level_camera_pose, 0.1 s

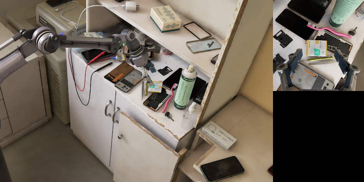R 177 1004 1095, 54 83 -13, -15 -6 -99, 89. Camera 1071, 7 71 70, 99 -10 0
R544751524554583487485494401089

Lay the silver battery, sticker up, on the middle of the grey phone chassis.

R547756524555583487484495401089
